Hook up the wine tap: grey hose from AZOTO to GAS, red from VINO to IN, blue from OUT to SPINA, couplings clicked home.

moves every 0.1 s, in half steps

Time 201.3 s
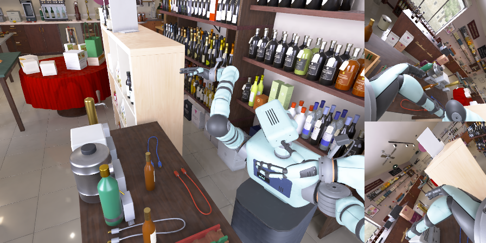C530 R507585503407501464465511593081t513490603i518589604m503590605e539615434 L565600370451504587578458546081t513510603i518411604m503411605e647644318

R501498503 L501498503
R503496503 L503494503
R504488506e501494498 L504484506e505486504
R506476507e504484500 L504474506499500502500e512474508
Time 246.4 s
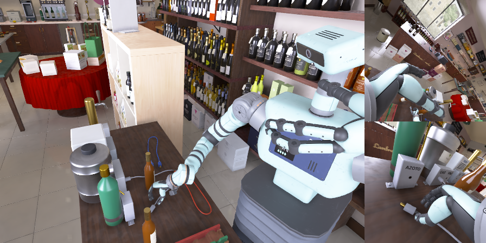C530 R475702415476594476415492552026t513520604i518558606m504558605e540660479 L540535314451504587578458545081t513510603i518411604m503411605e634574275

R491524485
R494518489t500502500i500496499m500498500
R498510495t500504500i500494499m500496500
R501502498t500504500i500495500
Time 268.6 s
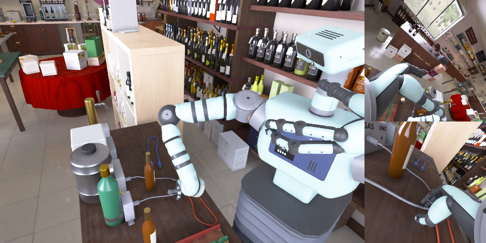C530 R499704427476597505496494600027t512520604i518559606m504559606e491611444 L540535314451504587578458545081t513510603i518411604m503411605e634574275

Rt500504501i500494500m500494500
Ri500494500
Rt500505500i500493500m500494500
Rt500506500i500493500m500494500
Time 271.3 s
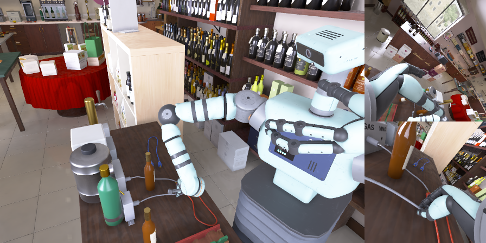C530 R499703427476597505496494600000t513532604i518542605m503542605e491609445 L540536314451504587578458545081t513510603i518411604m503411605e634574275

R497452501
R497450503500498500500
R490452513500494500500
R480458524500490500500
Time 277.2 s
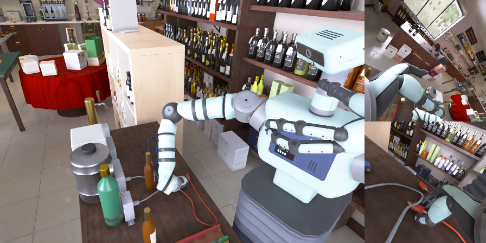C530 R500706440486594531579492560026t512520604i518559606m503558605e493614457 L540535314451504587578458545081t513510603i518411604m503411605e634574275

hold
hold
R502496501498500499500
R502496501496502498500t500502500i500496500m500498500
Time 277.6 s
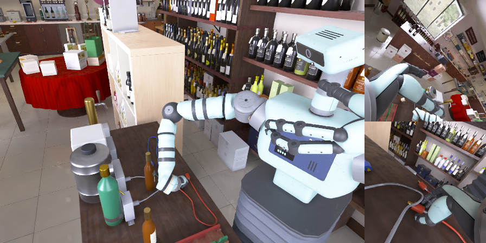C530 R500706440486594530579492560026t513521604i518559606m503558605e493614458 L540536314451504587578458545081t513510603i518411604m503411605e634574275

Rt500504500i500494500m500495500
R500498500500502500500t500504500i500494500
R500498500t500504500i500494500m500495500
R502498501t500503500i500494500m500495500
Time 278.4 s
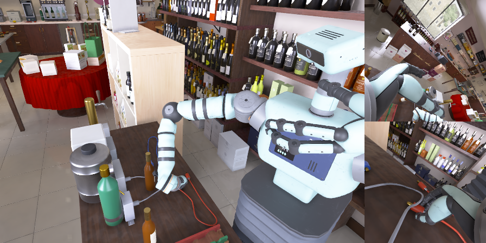C530 R500706440487594530580492559014t513523605i518551605m503548605e494614458 L540535314451504587578458545081t513510603i518411604m503411605e634574275

Rt500507498i499497499m501499499
Rt501513497i499494498m501498498
R503500499t501517495i499491497m501497497
R512496488t501511497i500494498m500497498
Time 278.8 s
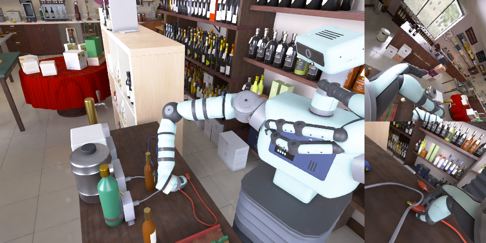C530 R500706439487594530580492559011t513526604i518551605m504548605e494614458 L540536314451504587578458545081t513510603i518411604m503411605e634574275

R526490472m500497499
R542476458
R547458451
R536432466498498499500t501511497i499493498
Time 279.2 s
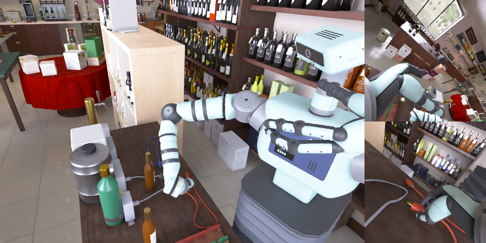C530 R508700430487595530580492560011t513526604i518551605m504548605e493614454 L540535314451504587578458545081t513510603i518411604m503411605e634574275

R520410494496494498500t501512497i499492498
R507410532493488501500t501514496i499491497m500496498
R497420563491478500500m500495498
R488428578491474500500
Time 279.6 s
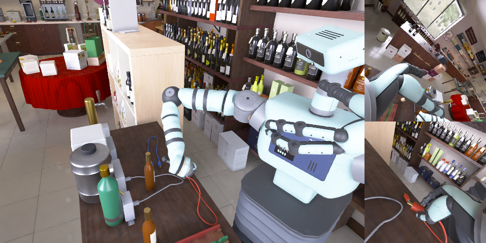C530 R509683436483596523573496568011t513526604i517551605m503548605e493599464 L540536314451504587578458545081t513510603i518411604m503411605e634574275

R482432582493474501500
R474434580495474502500
R466438579495474502500
R456446577495470502500
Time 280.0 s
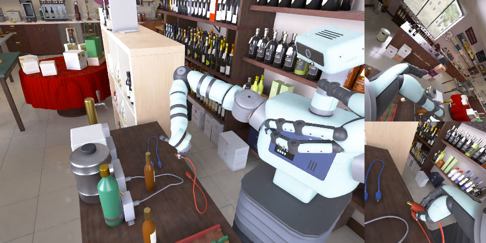C530 R502668455478597512556503583011t513526604i517551605m503548605e505583483 L540535314451504587578458545081t513510603i518411604m503411605e634574275

R445456572492468503500
R432474557491468505500
R420494540490466507500
R412514519490466507500
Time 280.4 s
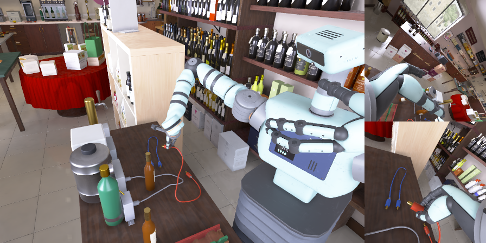C530 R486664465474596498533511594011t513526604i517551605m503548605e517577494 L540535314451504587578458545081t513510603i518411604m503411605e634574275

R407530506490466508500
R407540501488468508500
R409544502489468506500
R414546511489466506500
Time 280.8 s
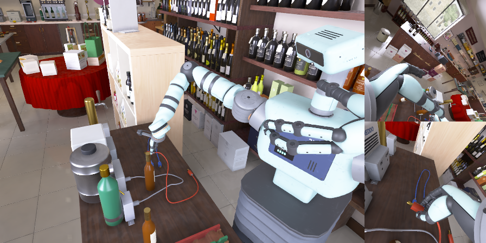C530 R465674465473595483508520598011t513526604i517551605m503548605e512579491 L539536314451504587578458545081t513510603i518411604m503411605e634574275

R418546520489466506500
R424550518489464506500
R429554511489464504500
R436558501489468504500
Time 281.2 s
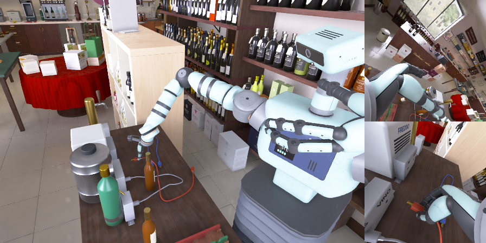C530 R448686467478592468483528594011t513526604i517551605m503548605e507585487 L540535314451504587578458546081t513510603i518411604m503411605e634574275

R444558492492472503500e468544465
R460546490495478502500e473536468
R474530490495484502500
R489514495
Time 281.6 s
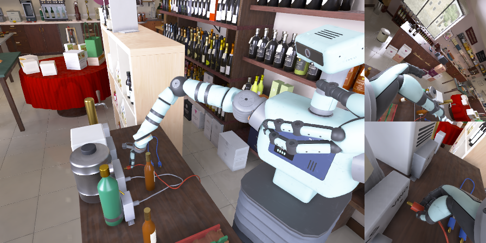C530 R440696465483590461469533589011t513526604i517551605m503548605e502593481 L539536314451504587578458545081t513510603i518411604m503411605e634574275

R500502500
Rt500509497i500494498m500497499
hold
hold
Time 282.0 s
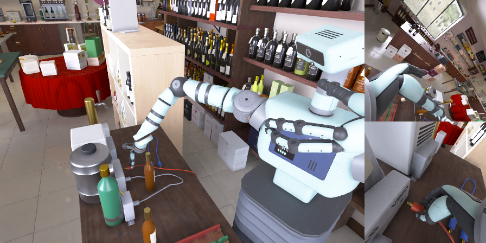C530 R440696465482590461468533589011t513526604i518551605m503548605e501594480 L540535314451504587578458546081t513510603i518411604m503411605e634574275

Rt500510497
hold
hold
hold
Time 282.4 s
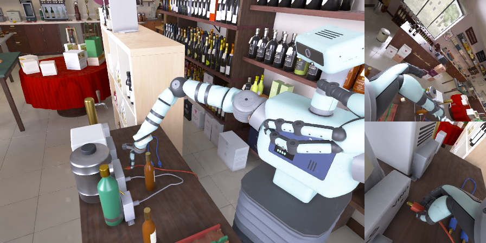C530 R440696465482590461469532589011t512526604i518551605m503548605e501594480 L539535314451504587578458545081t513510603i518411604m503411605e634574275

hold
hold
R496496494
R490496489
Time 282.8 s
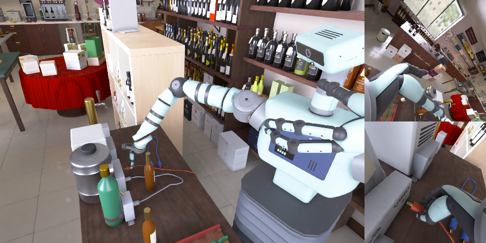C530 R439696464482590461469533589011t512526604i518551605m503548605e501594480 L540535314451504587578458546081t513510603i518411604m503411605e634574275

R489496491
R494496495
R495496497
R495496496
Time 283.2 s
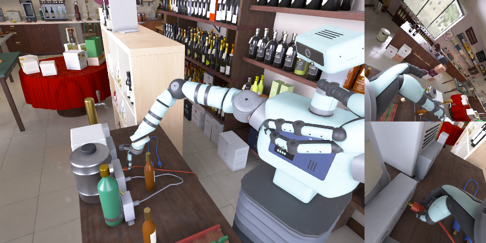C530 R437696463482590461469533589011t512526604i518551605m503548605e500595478 L540535314451504587578458545081t513510603i518411604m503411605e634574275

R494496493
R495494491501504498500
R496494494t501510497i500493498
Rt502512497i500492498m501496498
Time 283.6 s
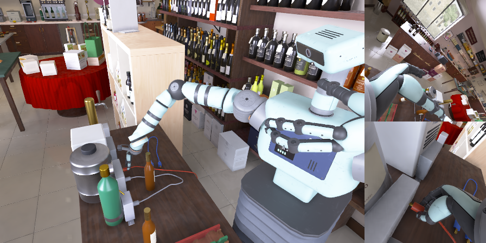C530 R436696462482591461471533590011t512526604i518551605m503548605e499596477 L540535314451504587578458545081t513510603i518411604m503411605e634574275

Rt502513496i500491497
Rt501514496i499490497m501495498
R501496498i499490496
hold
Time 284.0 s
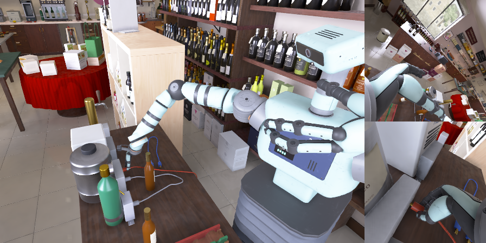C530 R436696462482591461471532590011t513526604i518551605m504548605e499596477 L540535314451504587578458545081t513510603i518411604m503411605e634574275

hold
hold
R499496497
R494496493t502519493i499487495m500493496
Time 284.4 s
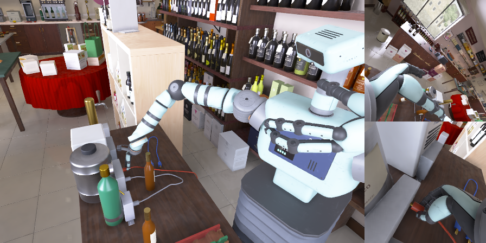C530 R435696462482591462471532590011t512526604i518551605m504548605e499596477 L540535314451504587578458546081t513510603i518411604m503411605e634574275

R485494484t503521492i499486494
R478494477t503522492i499484494m500492496
R481496478
hold
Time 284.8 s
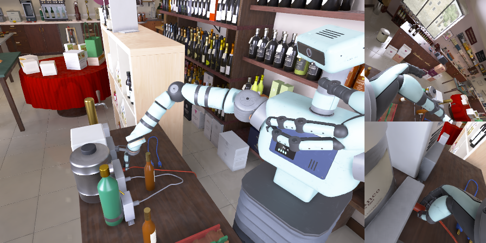C530 R434696461483591462471532590010t511529604i518552606m502550605e498598475 L541535315451504587579458545081t513510603i518411604m503411605e634574275

hold
hold
hold
hold
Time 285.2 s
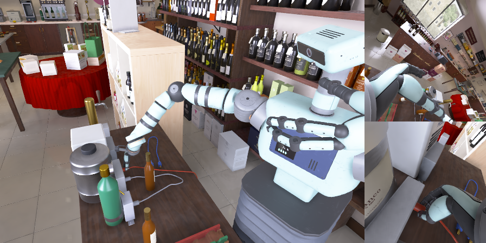C530 R434696460483591462471532590010t510529604i518552606m502550606e498598474 L541535315451504587579458546081t513510603i518411604m503411605e634574275

hold
hold
hold
R496498494
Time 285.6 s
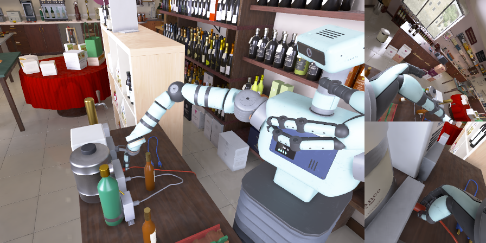C530 R434696460483591462471532590010t511529604i518552606m502550606e498598474 L541535315451504587579458546081t513510603i518411604m503411605e634574275

R503500503
R503500503499498502500
hold
Rt503521491i499485494m501492497
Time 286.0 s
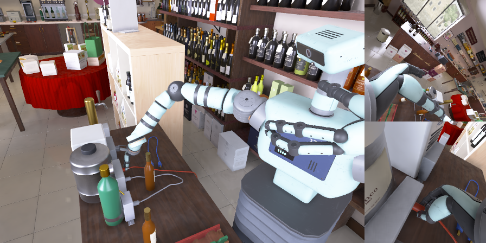C530 R434696461482591462470532590010t512528604i518551606m503549605e498597476 L540536313451504587578458546081t513510603i518411604m503411605e634574275

hold
hold
hold
hold
